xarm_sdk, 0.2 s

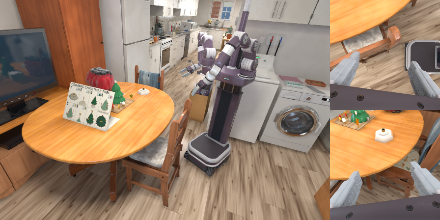R 88 -469 220, 70 -50 -51, -53 -84 10, 94. L 484 31 287, 2 -44 -90, -99 14 -9, 94. Base. Camera 1521 707 822, -62 -60 -50, -72 69 6
right.set_servo_cartesian([87.8, -469.3, 220.3, 168.6, -58.8, -22.5])
right.set_gripper_position(850)
left.set_servo_cartesian([484.2, 31.2, 287.2, -174.2, -25.7, -100.5])
left.set_gripper_position(850)
base.move(0.0, 0.0, 0.0)

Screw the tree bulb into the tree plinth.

right.set_servo_cartesian([88.4, -468.3, 220.8, 168.4, -58.9, -22.3])
left.set_servo_cartesian([484.9, 31.9, 286.8, -174.2, -25.7, -100.5])
base.move(4.3, -39.2, 4.4)
